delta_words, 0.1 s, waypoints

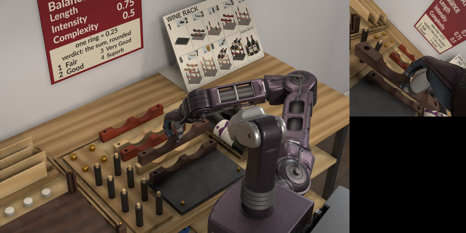R -7 1041 1263, 0 100 1, -63 -1 77, 17, tips 12 24 104, 20 54 105, 5 54 105, -8 34 48, -18 34 44. Base. Camera 1209, 0 61 79, 100 1 0

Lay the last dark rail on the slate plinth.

R down 1 away 2 tipaway 0 close 15t503518495i499492497m499492496r500501499l500501499 B496518500
